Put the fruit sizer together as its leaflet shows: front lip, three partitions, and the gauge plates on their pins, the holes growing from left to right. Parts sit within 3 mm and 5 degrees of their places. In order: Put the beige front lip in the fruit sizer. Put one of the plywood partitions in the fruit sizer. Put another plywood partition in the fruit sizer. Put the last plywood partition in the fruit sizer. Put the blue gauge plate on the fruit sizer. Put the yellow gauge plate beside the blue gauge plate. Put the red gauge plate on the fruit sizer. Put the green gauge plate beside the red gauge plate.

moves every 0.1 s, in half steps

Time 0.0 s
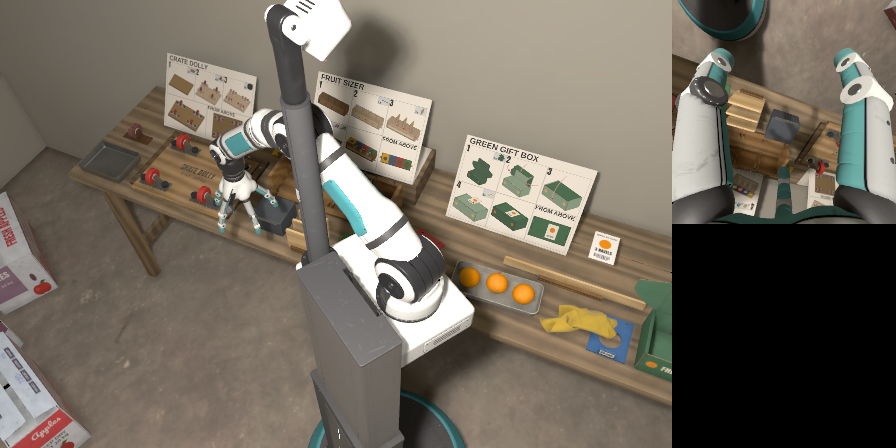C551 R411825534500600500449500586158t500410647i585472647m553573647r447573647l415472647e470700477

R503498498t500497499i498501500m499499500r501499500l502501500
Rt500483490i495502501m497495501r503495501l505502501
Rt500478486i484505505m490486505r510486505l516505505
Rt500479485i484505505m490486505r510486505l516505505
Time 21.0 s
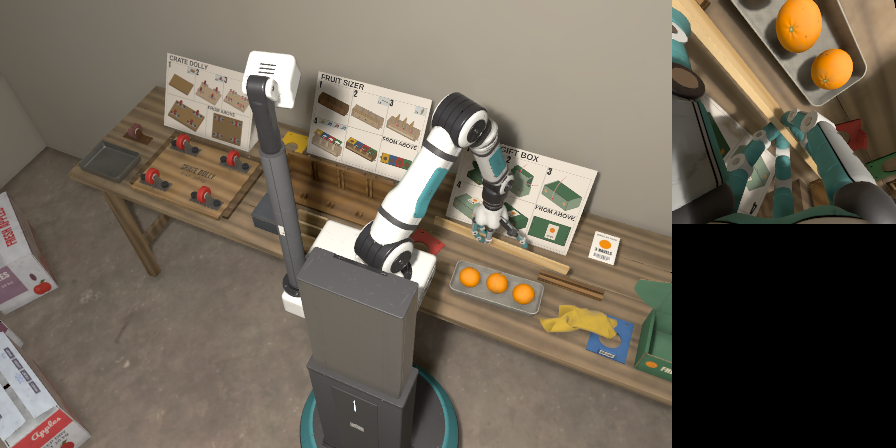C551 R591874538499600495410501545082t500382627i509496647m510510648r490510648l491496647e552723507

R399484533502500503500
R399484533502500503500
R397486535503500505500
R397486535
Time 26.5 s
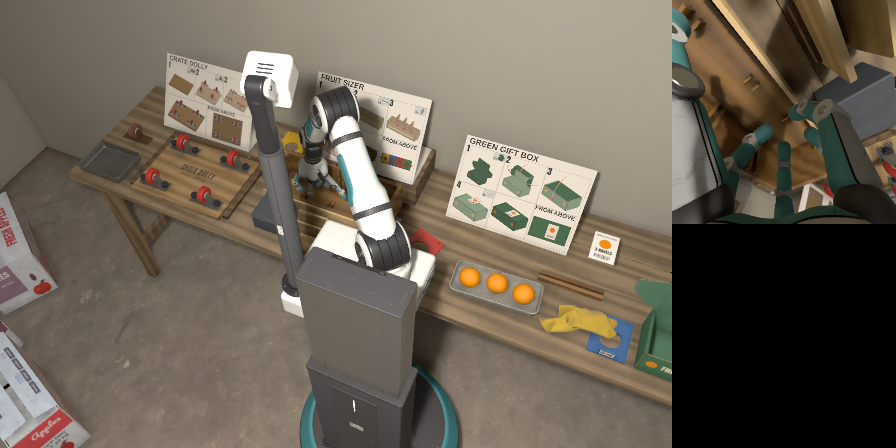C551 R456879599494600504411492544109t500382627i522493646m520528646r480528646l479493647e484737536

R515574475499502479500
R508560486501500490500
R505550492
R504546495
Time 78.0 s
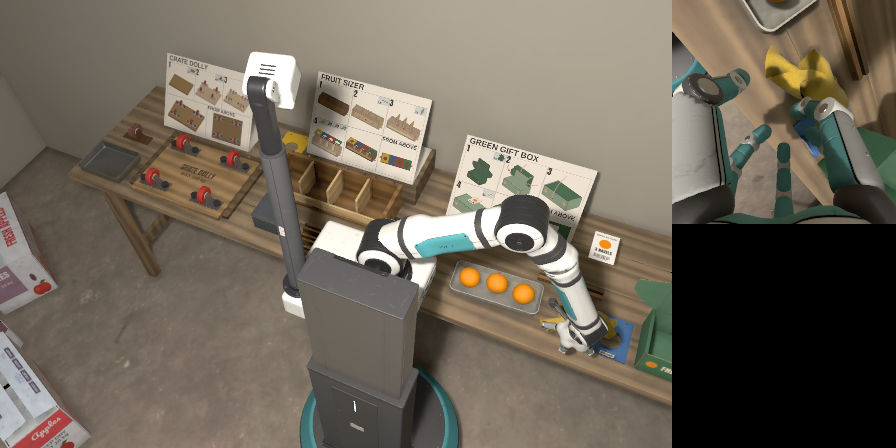C551 R642885456515590541593501464079t500430647i523492646m521530647r478530647l477493647e581745446

R583520445502514496500
R580520451502512496500
R563516462502508496500
R544512476501506497500
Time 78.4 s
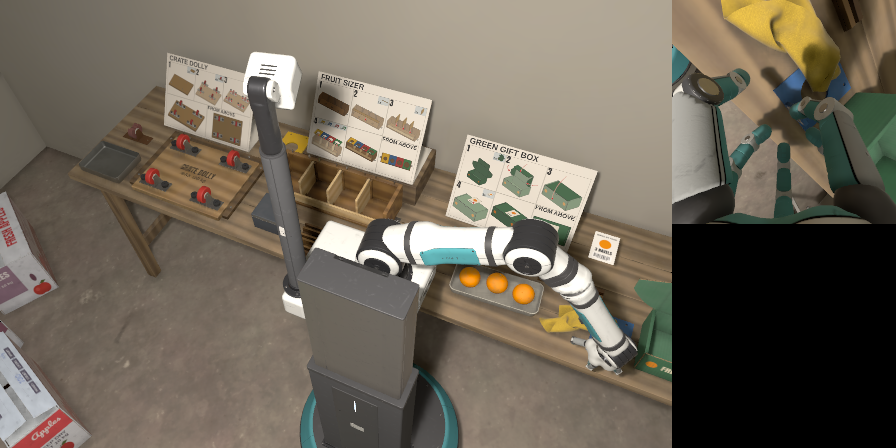C551 R661890443520588542590501456079t500430647i523492646m521530647r478530647l477493647e586758441

R522506489
hold
R500496500
hold
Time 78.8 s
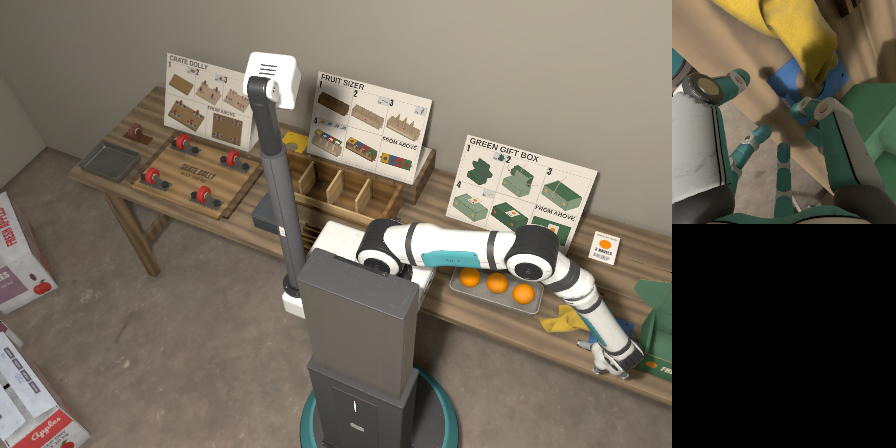C551 R664891442521588542589500454079t500430647i523492646m521530647r478530647l477493647e587760440

R502500503
R509512515498500501500
R518524529495500503500
R520536532492500502500
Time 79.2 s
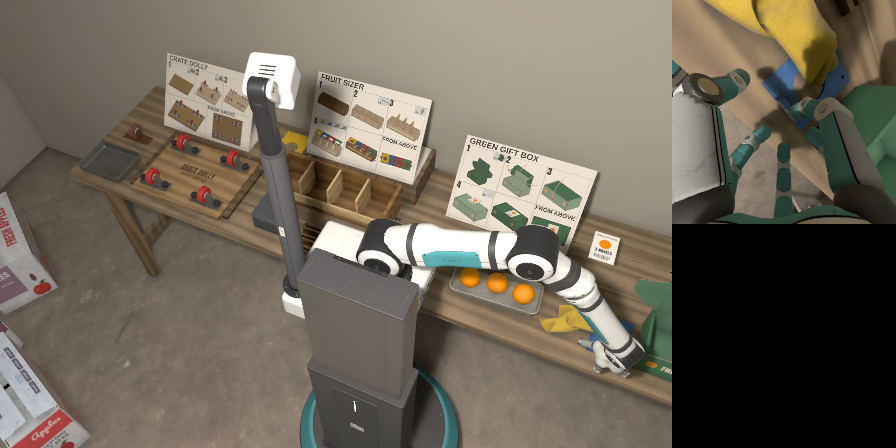C551 R667894445520589540589501454079t500430647i523492646m521530647r478530647l477493647e589763443

R518540526494500501500
R508538516
R501530506
R498516501
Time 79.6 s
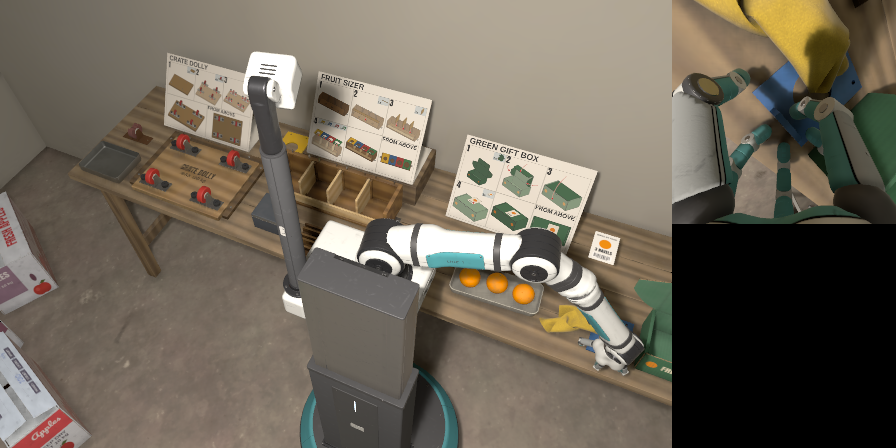C551 R669902448519591538589500454079t500430647i523492646m521530647r478530647l477493647e592770445

hold
Rl500500499
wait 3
R499498503
R498498504
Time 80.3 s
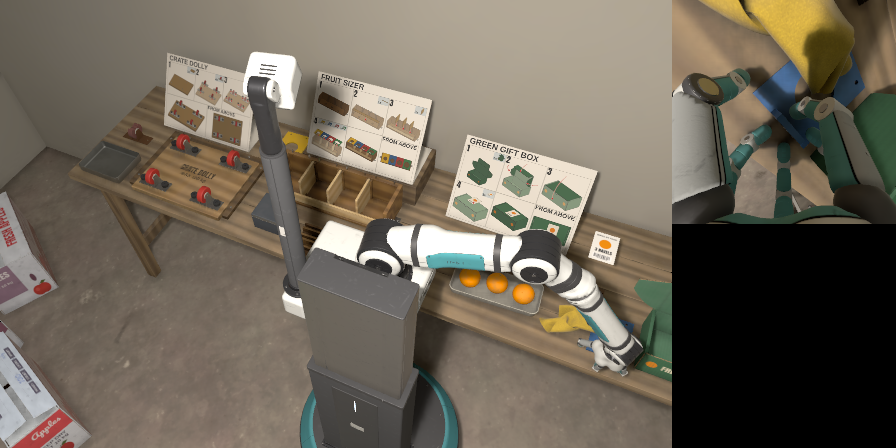C551 R669903449519590538589500454079t500430647i523492646m521530647r478529646l477493646e592770445

hold
hold
hold
R497498499497500502500
